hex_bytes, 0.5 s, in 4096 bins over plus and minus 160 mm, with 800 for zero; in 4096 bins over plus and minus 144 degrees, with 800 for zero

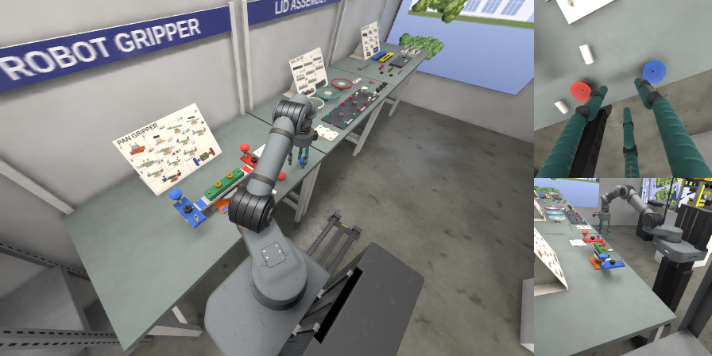R 158 712 704, 0 100 0, 36 0 93, 62. Base. Camera 791, 0 77 64, 100 0 0

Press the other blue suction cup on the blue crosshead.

7FC8057F97FC7FF8018408144787FE
